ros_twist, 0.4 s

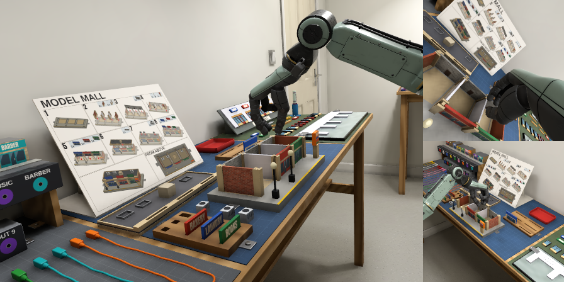R 569 -153 128, -4 -25 -97, 93 -37 5, 13, tips 20 40 149, 31 73 150, 8 72 150, -13 49 79. Base. Camera 523 670 281, 24 -95 -21, -97 -23 -10

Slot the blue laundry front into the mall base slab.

twist: {linear: {x: 0.103, y: -0.213, z: -0.008}, angular: {x: -0.01, y: 0.02, z: 0.04}}
gripper: {position: 0.013}
thumb: {thumb_x: 0.000, thumb_y: 0.000, thumb_z: 0.000}
index: {index_x: 0.000, index_y: 0.000, index_z: 0.000}
middle: {middle_x: 0.000, middle_y: 0.000, middle_z: 0.000}
ring: {ring_x: 0.000, ring_y: 0.000, ring_z: 0.000}
cmd_vel: {linear: {x: 0.000, y: 0.000}, angular: {z: 0.000}}
